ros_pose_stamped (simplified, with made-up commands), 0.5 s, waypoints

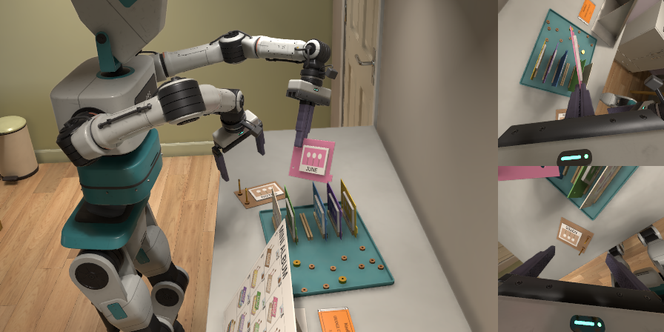R 388 56 983, 4 37 -93, -72 -63 -29, 128. L 557 21 1067, -18 -49 -85, -69 -56 46, 1. Base. Camera 592 -1345 1761, -12 87 -49, 99 10 -6
right_pose: {position: {x: 0.3876, y: 0.0561, z: 0.9834}, orientation: {x: -0.901, y: 0.388, z: 0.057, w: 0.183}}
right_gripper: {position: 0.1275}
left_pose: {position: {x: 0.5572, y: 0.0210, z: 1.0669}, orientation: {x: 0.883, y: -0.383, z: 0.016, w: 0.269}}
left_gripper: {position: 0.0011}
base: {forward: 0.0000, left: 0.0000, turn_left: 0.000}

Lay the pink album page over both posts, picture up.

right_pose: {position: {x: 0.4514, y: -0.0167, z: 1.0412}, orientation: {x: -0.911, y: 0.295, z: -0.055, w: 0.284}}
right_gripper: {position: 0.1280}
left_pose: {position: {x: 0.5504, y: 0.0272, z: 1.0616}, orientation: {x: 0.885, y: -0.283, z: -0.014, w: 0.369}}
left_gripper: {position: 0.0000}
